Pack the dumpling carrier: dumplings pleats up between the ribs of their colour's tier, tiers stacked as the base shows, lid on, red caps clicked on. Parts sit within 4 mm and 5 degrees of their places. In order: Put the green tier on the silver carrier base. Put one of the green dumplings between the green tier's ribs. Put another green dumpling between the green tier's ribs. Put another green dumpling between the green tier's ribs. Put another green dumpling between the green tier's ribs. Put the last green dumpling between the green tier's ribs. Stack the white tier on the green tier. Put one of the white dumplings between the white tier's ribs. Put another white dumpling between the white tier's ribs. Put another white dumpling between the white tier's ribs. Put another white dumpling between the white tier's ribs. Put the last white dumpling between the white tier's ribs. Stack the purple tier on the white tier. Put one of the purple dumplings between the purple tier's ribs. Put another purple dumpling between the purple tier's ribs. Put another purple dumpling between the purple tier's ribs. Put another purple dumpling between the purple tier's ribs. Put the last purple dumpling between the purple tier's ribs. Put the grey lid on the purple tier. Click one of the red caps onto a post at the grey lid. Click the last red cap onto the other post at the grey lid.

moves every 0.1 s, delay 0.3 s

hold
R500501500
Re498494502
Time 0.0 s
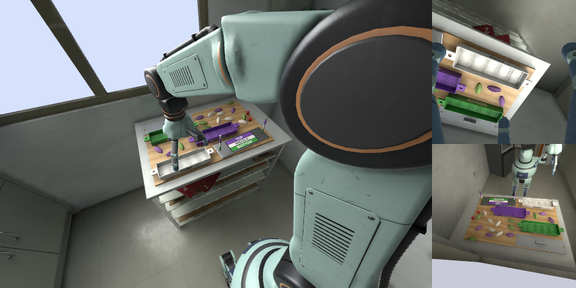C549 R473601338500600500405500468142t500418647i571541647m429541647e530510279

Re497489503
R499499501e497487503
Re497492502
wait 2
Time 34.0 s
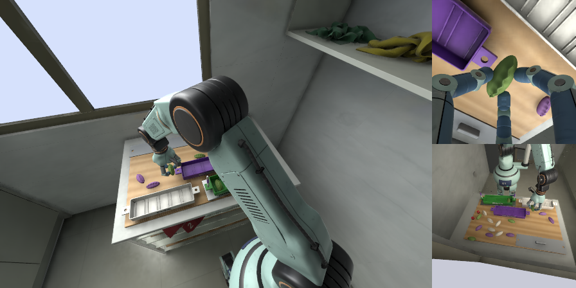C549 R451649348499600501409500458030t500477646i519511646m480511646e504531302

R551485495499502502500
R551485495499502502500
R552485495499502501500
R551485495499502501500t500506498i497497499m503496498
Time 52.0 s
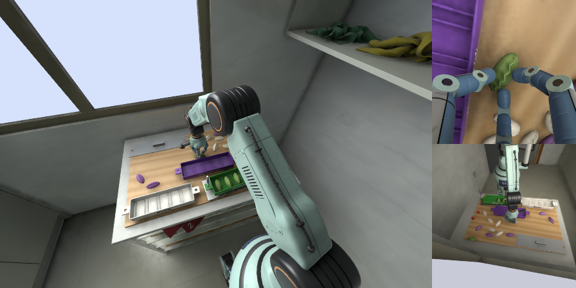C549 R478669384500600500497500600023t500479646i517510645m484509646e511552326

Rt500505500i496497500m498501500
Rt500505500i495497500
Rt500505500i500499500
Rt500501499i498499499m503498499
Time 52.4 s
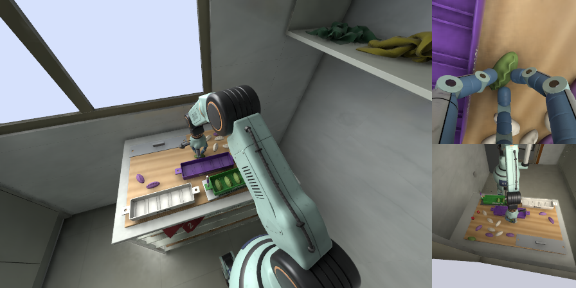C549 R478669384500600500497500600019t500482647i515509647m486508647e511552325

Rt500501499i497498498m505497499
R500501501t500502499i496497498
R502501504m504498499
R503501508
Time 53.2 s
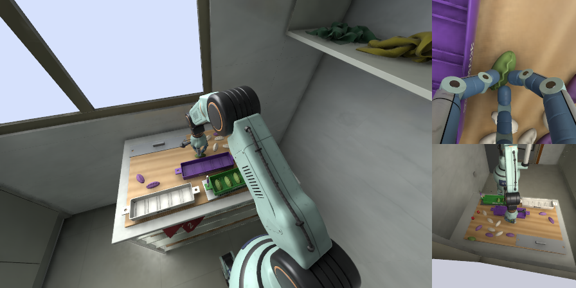C549 R479669387500600500497500600013t500485647i512507646m488508646e511553327

Rt500496500i504502500m496502500
Rt500495500i505503501m495502501
Rt500496500i504502500m497502500
hold
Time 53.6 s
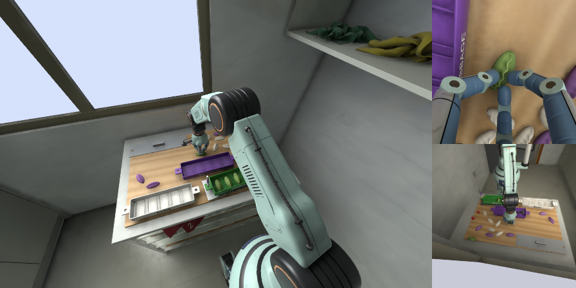C549 R480669389500600500497500600015t500484647i512508646m487508646e512554328

Ri502501500m499500500
R500499500
R500496500
R500492500
R500486500
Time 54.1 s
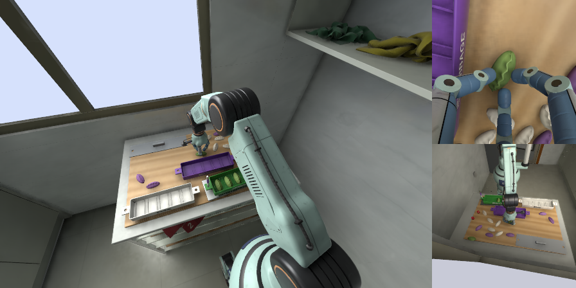C549 R480669389500600500497500600023t500480647i517510646m484510646e512554328

R499481500
R500484500
R500489500
R500494500
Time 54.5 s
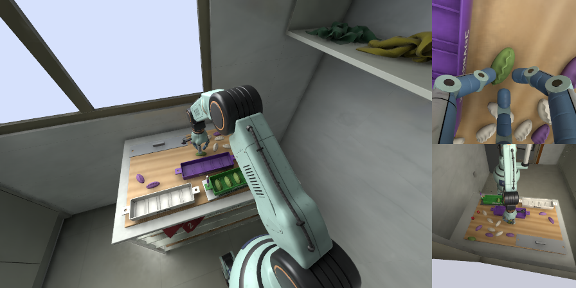C549 R480663389500600500497500600023t500480647i517510646m483510646e513551326

hold
hold
hold
R500501500499498500500t500491500i508504501m492505501
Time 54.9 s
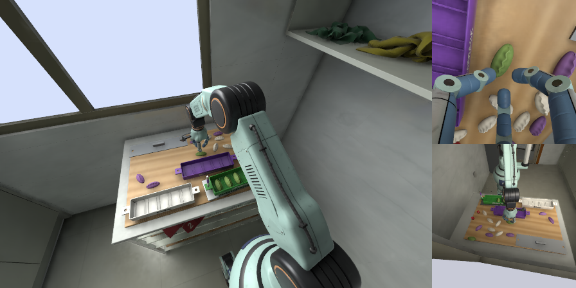C549 R480660389500600500497500600023t500480647i517510646m483510646e513549325

R500502500499495500500
R501502499499494500500
R501502499499495500500i503502500
R500501500499497500500
hold
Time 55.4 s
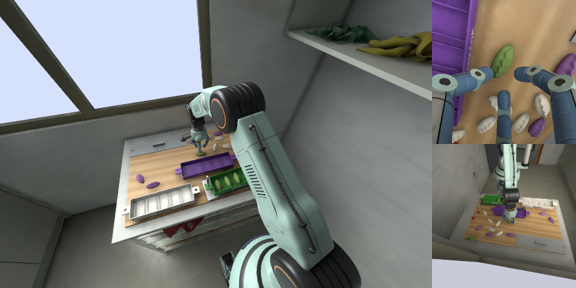C549 R480660389500600499493501600035t500474647i522512647m479512647e513550325

hold
hold
R500507499
R500514499
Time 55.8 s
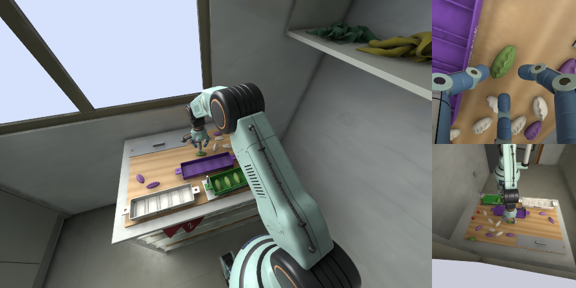C549 R480661389500600498488502599041t500471647i525514647m476514647e513550326

R500520500
R500522500500499500500
R500519500
R500512500
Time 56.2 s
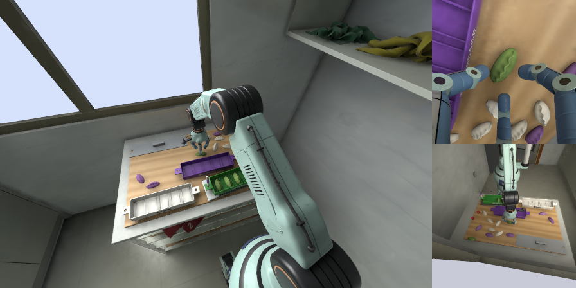C549 R480666389500600498488502599041t500471647i525514647m475514647e512553327

R500506500
hold
hold
Rt500506500i495497500m505497500
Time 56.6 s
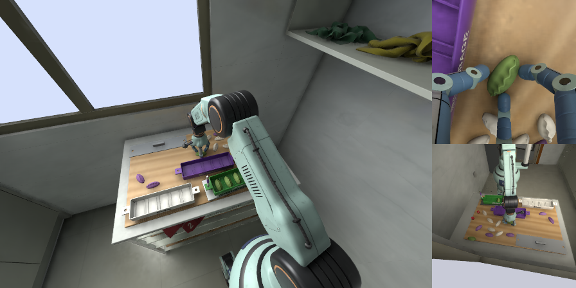C549 R480672388500600498488502599041t500471647i525514647m475514647e511557329

hold
Rt500506500m505497500
Rt500502499i498499499m502498499
Rt500505498i494497497m506496497
Rt500508497i490494496m511494495
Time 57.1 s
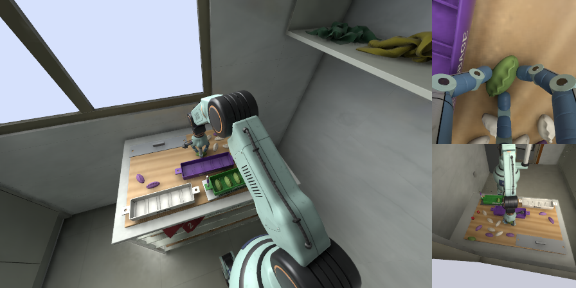C549 R480672389500600498488502599034t500475647i522513647m478513648e511557329

Rt500509496i489493495m512493494
Rt500509496m511493495
Ri492494496m509494496
Rt500509497
Rm508494497
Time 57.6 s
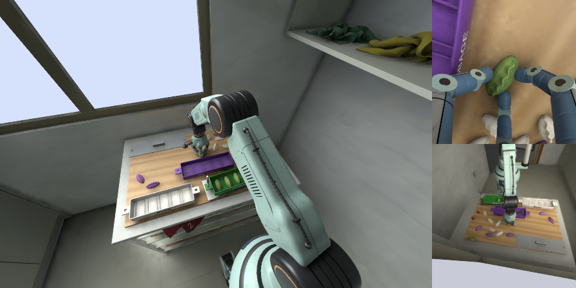C549 R480672389500600498488502599029t500476646i519511646m482512646e511557329

R500499500
R500496500
R501491500
R502483499500501500500i494494497m507493496
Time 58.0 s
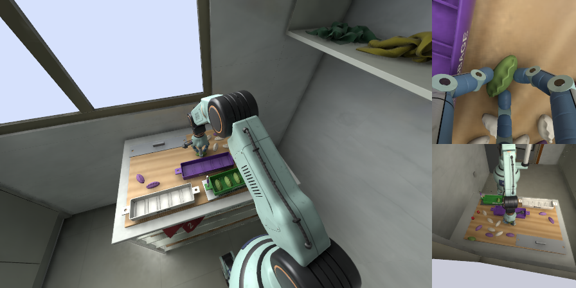C549 R480672389500600498488502599027t500477646i518511645m482511646e511557329

R505477498500503500500
R514477494500508499500
R525481489501513498500
R532487486501516498500
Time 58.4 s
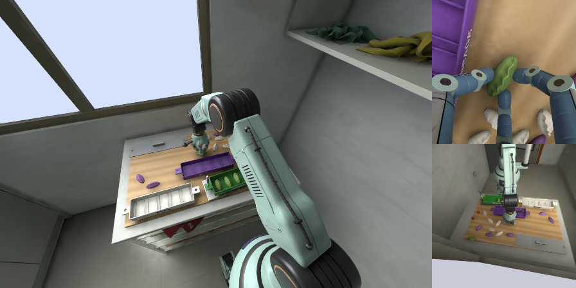C549 R481667388500600498489502599026t500477646i518510645m483511646e513552327

R535493484501517498500
R536496483501518497500i495495498m506494497
R536497484501518497500
R535498484501518498500
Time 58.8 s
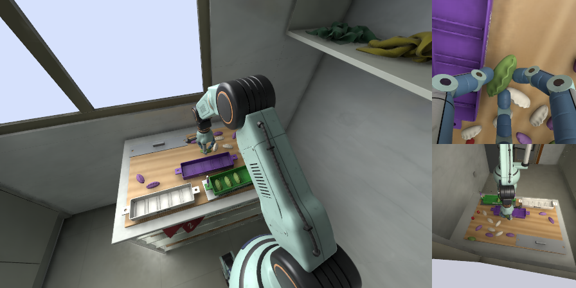C549 R492660383502600500509500600026t500477646i517510645m483510646e519541322

R536498484502518498500
R536497484502518497500
R535497484502518498500
R536497484502518498500
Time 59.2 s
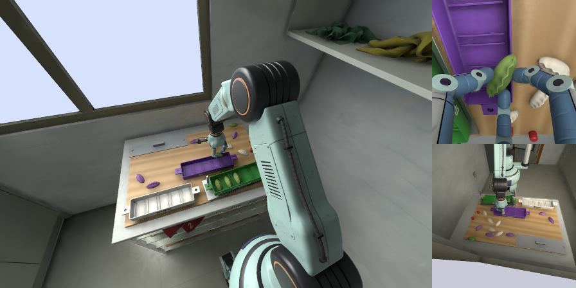C549 R508659376505600501536497593026t500477646i518510646m483510646e526533318

R536497483502518498500t500509496i496495498m505493497
R535497483502518498500
R536497484503518498500
R536498484503518498500
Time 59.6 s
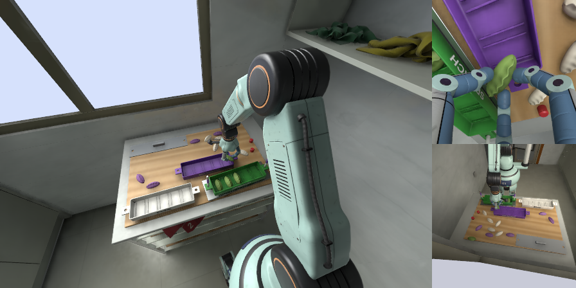C549 R524657369508600503559493580026t500477646i518510646m483510646e533527314

R535498484503518498500
R535498484503518498500
R534499485503517498500
R529501487502514499500
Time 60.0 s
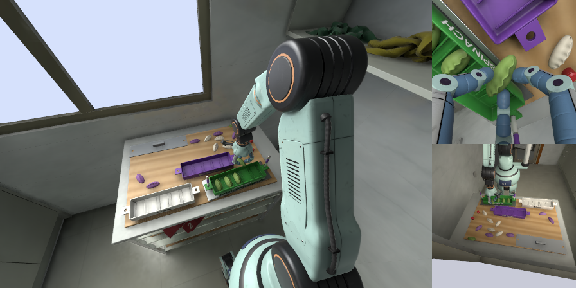C549 R537656362511599504577489563026t500477646i518510646m482509646e538524310

R522504490502511499500
R513511494501507499500
R505517497
R501518500t500510496i497494498
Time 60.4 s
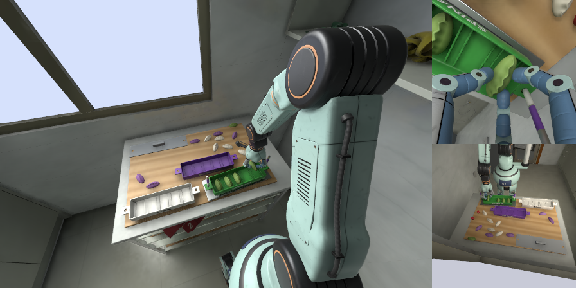C549 R553656355514599505590485540026t500477646i518510646m482509646e545521307

R500516500
R500510500
hold
hold
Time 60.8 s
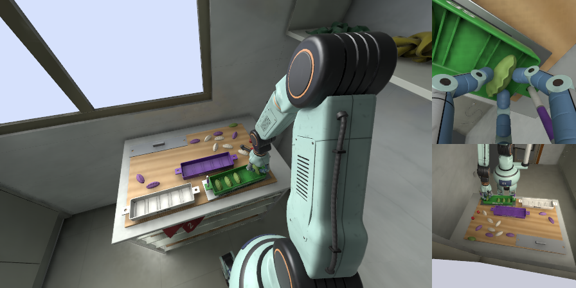C549 R555662354515599505592484536026t500477646i518510646m482509646e545524311

hold
R501504500t500507497i499497499m502496499
R501508500500501500500t500505498i500498499m501497499
R501506500t500504499i501499500m500498500
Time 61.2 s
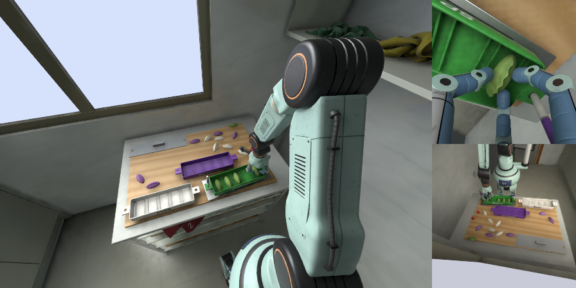C549 R555665354515599505592484536026t500477646i518509646m482509646e545525313

R500502500t500503499i501500500m500499500
Rt500502499m500499500
Ri501500500m500499500
hold
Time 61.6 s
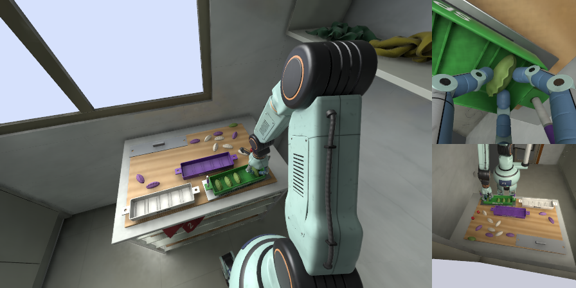C549 R556667354515599505592484536028t500477646i519510646m481510646e545527315

Rt500501500m500499500
Ri501500500
R499500500500499500500
R498500500500498500500m500500499
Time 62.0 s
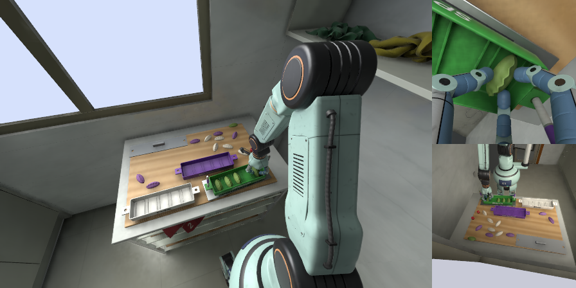C549 R556667354515599505592484536029t500477646i520511646m481511647e545527315

Rm500500499
Rt500499500i501500500m499500500
Rt500497500i502501500m498501500
hold
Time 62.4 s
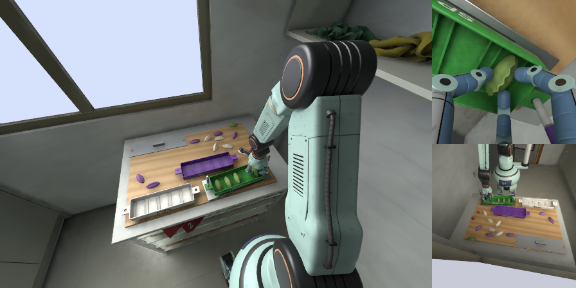C549 R555667354515599505592484537030t500477646i520512646m481511646e545527315

Rt500499500
R500500501i503501501
R500497501
R500493501i504501501
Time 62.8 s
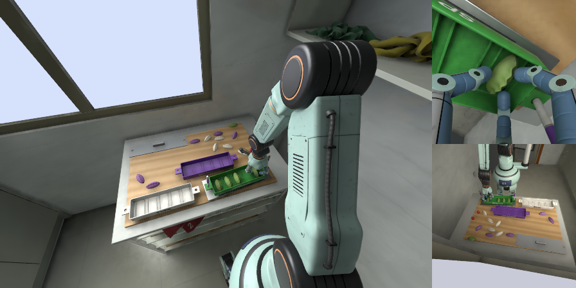C549 R555667354515599505592484537032t500475646i520512646m479512646e545527315

R500487500i502500500m499501500
R500483500t500499500m498501500
R500485500
R501490500i500501500
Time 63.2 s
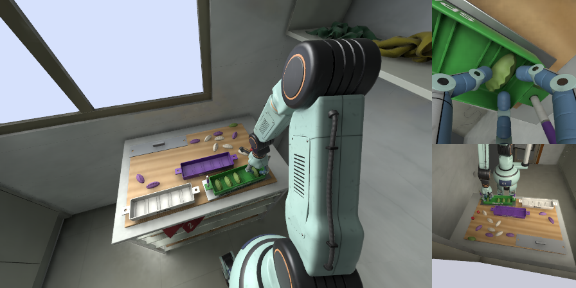C549 R555664354515599505591484537034t500475646i523513646m479512646e545525312

R500495500
hold
hold
hold
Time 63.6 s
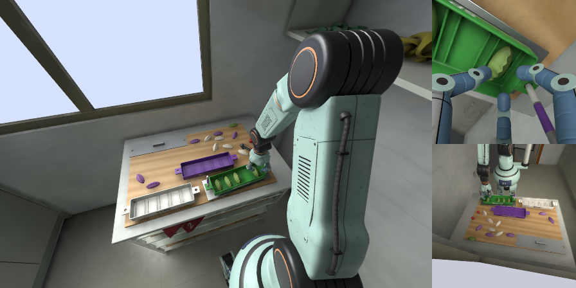C549 R555659354515599505592484537036t500474646i523513646m477513646e545522309

R500493501500499500500t500498500i502501500m499501500
R499486503500498500500
R495480511500495500500
R489480520500491501500
R485487528500487501500
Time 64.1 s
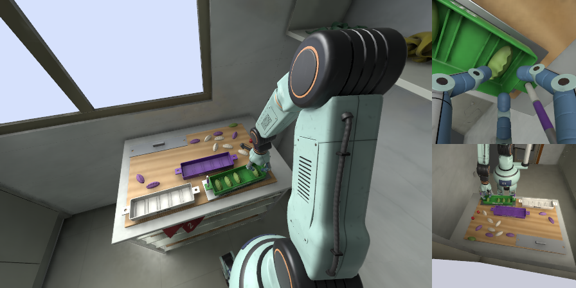C549 R555657355515599506591484538038t500473646i523514646m477513646e545520306

R482496534500484501500
R480502537500482501500
R480505537500482501500
R480506537501482501500
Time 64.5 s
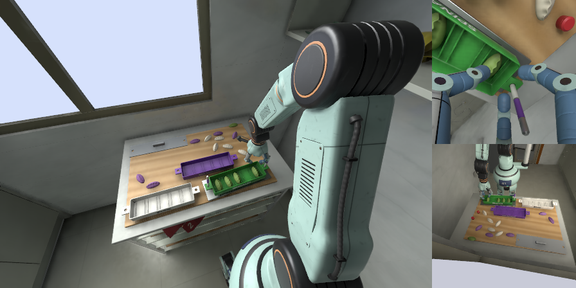C549 R550650364513599508584485552040t500472646i524514646m476514646e543521307

R480505538501481501500
R480505537501481501500
R480506536502482501500
R480506537502482500500
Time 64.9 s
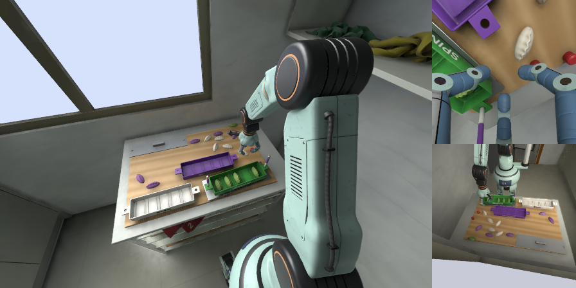C549 R542652378510599510570486570040t500472646i524514646m476514646e541526314

R481505537502482500500
R481505537502482500500
R480506537502482500500
R480506537503482500500
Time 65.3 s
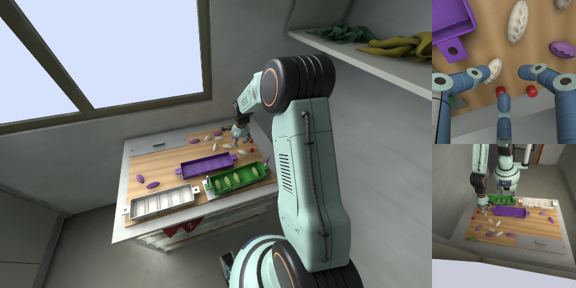C549 R533654395506599513547485587040t500472646i524514646m476514646e538535322

R480506537503482500500
R481506537503482500500
R481506537503482499500
R480505536503483499500
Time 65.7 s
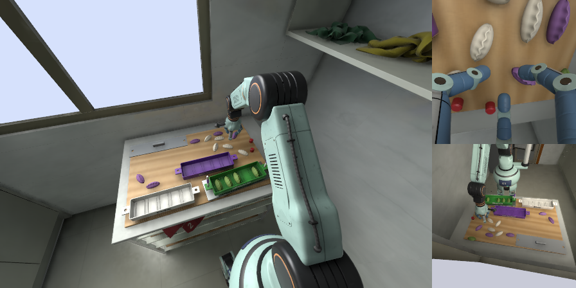C549 R524657413502598517519483597040t500472646i524514646m476514646e534549332

R480505536503483499500
R482505535503484499500
R484505531504485499500
R488504524503489500500
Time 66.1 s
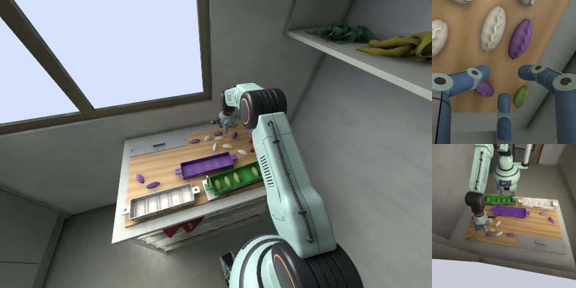C549 R516659428499598520495480598040t500472646i524514646m476514646e532561338

R492501515502494500500
R496500507502497500500
R499500502
hold
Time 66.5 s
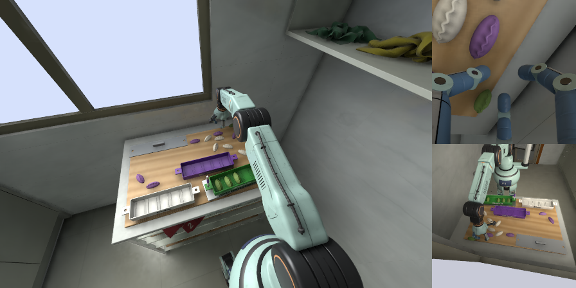C549 R509661441495597523473477594040t500472646i524514646m476514646e529584344

R500500501500500500500
hold
R500500500
hold
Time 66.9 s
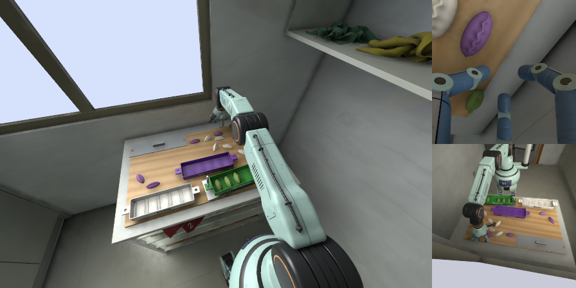C549 R508661442495597524472476593040t500472646i524514646m476514646e529585344

B500496500
B500488500
B500480500
B500474500
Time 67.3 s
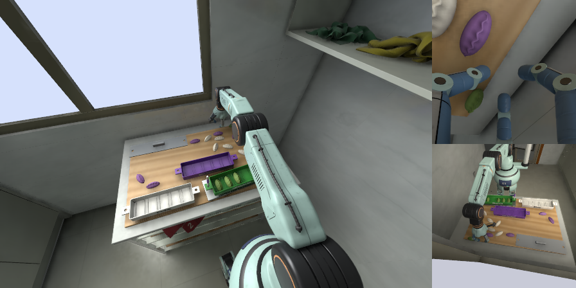C549 R509661443495597524472476593040t500472646i524514646m476514646e530585344

B500471500
B500469500
B500469500
B500471500
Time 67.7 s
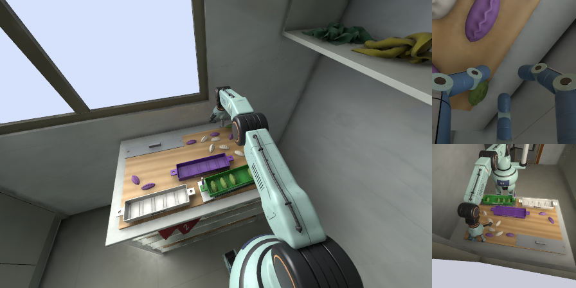C549 R508661443495597524472476593040t500472646i524514646m476514646e529585344

B500476500
B500482500
B500490500
hold
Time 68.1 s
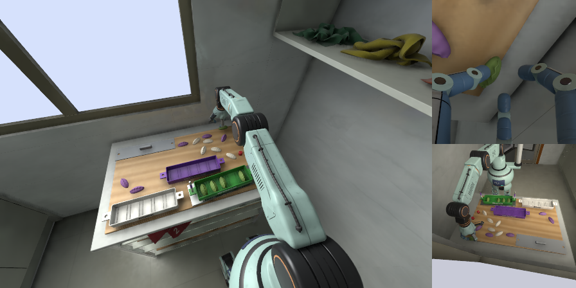C549 R508661442495597524472476593040t500472646i524514646m476514646e530585344

hold
R499507499499500500500 B500500500
R500514498498500501500
R501519499498500501500
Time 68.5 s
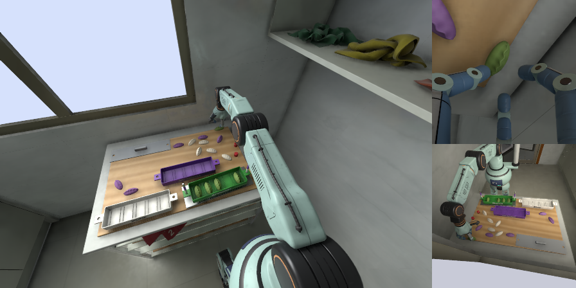C549 R508661443495597524472476593040t500472646i524514646m476514646e529585344

R500518500499500500500
R499516499
R499511500
R500505500
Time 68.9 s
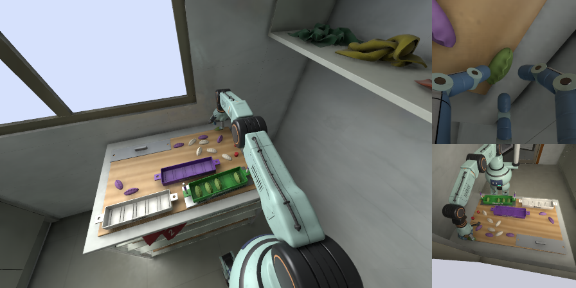C549 R508667442494598521472478593040t500472646i524514646m476514646e529592345

R500502500
hold
Rt500504500i496498500m504498500
hold
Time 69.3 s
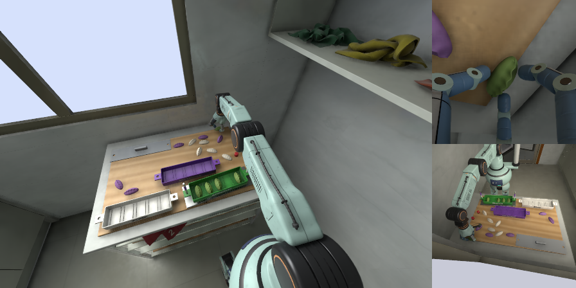C549 R508671442494598521472478593040t500472646i524514646m476514646e529594345

Rt500504500m504498500
Rt500504500i496498500m504497500
Rt500499500i497498500m499500500
Rt500499500i496498500m499500500
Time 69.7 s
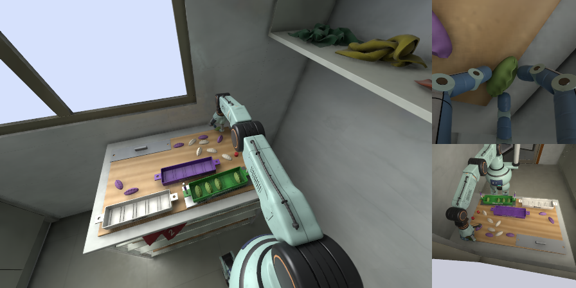C549 R508671442494598521472478593035t500475646i522513646m478513647e529594345

Rt500502499i498499499m503498499
Rt500504499i498499499m504497499
R501500500499500500500
R505500497498500500500i498498499
R510501494497501499500
R513500491496502499500
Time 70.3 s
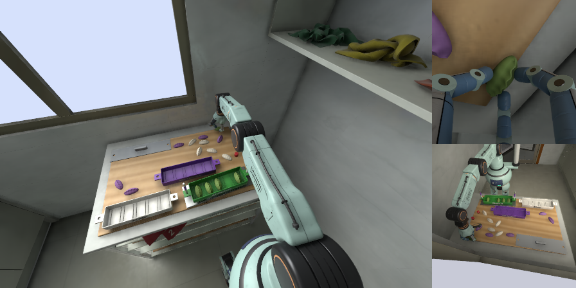C549 R508671442494598521472478593030t500477646i519512646m480512647e529595345

R515500490494502499500i499498499
R515501490494501499500
R514501489494501498500
R513501488494502498500
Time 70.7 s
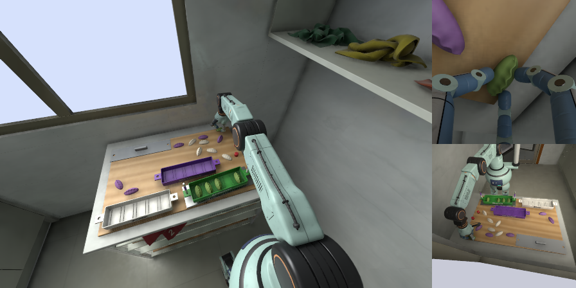C549 R513671439496599516473483595029t500477646i519511646m481512647e531592345

R513501488494502498500
R512501489494502498500
R511501489494502498500
R509501490494502498500
